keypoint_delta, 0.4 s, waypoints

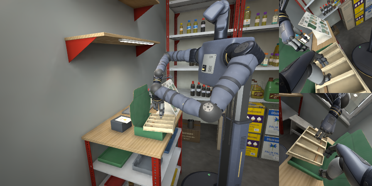R 115 347 1100, 1 100 2, -45 2 -89, 46, tips 15 16 124, 24 77 125, 6 77 125, -10 40 66, -21 39 59. L 124 395 931, 0 100 -3, -21 -3 -98, 30, tips 15 -24 124, 24 -70 125, 6 -69 125, -10 -40 66, -21 -39 60. Base. Camera 536, -1 25 97, 100 5 0

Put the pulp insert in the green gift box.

R520486528494501492498499500t500500500i501499501m500500500r500501500l499500499 L505522527492500499504500505t500501500i500501500m500500500r500500500l501500500 B500500500
